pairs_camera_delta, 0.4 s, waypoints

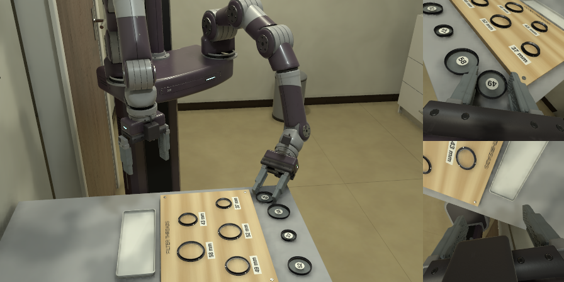R -160 49 1056, 0 88 48, -76 31 -57, 94. L 150 143 1185, -47 77 -42, -84 -26 47, 50. Camera 1491, 0 -88 -48

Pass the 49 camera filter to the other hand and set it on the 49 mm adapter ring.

R: position x=+53 y=+14 z=-30 rotation rx=-2.5 ry=-1.4 rz=-3.2 | L: position x=+0 y=-12 z=-11 grip=-3
